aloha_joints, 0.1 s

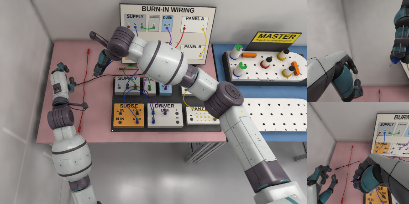R joints 88 5 -63 68 64 -86 94, 796 218 303, -27 59 -76, 77 -34 -54, 2, tips 22 45 153, 33 68 154, 10 68 155. L joints 33 20 4 99 27 -40 15, 850 351 241, 70 -26 -66, -71 -24 -66, 10, tips 24 -37 133, 26 -79 135, 8 -54 92. Torso joints 551. Base. Camera 216 198 1201, 38 -18 -91, -28 -96 7
[0.578, 0.354, 0.077, 1.729, 0.475, -0.700, 0.261, 0.08, 0.024, -0.037, 0.133, 0.026, -0.079, 0.135, 0.008, -0.054, 0.092, 1.531, 0.090, -1.105, 1.185, 1.115, -1.509, 1.644, 0.02, 0.022, 0.045, 0.153, 0.033, 0.068, 0.154, 0.010, 0.068, 0.155, 0.551, 0.000, 0.000, 0.000]

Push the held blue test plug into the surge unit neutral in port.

[0.663, 0.406, 0.033, 1.618, 0.433, -0.906, 0.265, 0.08, 0.024, -0.037, 0.134, 0.026, -0.080, 0.136, 0.009, -0.055, 0.093, 1.533, 0.132, -1.186, 1.308, 1.076, -1.494, 1.510, 0.00, 0.023, 0.052, 0.151, 0.033, 0.066, 0.153, 0.009, 0.063, 0.153, 0.552, 0.000, 0.000, 0.000]
